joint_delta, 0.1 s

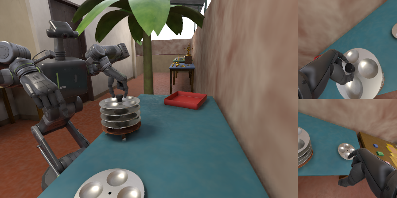R joints 118 61 -92 95 -93 67 -139, 588 -291 219, 0 21 -98, 100 0 0, 56, tips 15 -2 124, 15 95 125, 6 44 74, -10 40 66, -22 39 59. L joints 122 6 -99 79 75 -94 98, 588 -5 201, 0 0 -100, -88 -48 0, 26, tips 16 -19 124, 16 -75 125, 6 -44 65, -10 -42 57, -22 -41 52. Torso joints 173. Base. Camera 1149 -514 407, -57 76 -30, 81 59 -3

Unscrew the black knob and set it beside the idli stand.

R496500498499499496499499t500500500i500499500m500500500r500500500l500500500 L480593526584483660252502t499502500i499499500m500500506r500501504l501501503 T502 B500500500
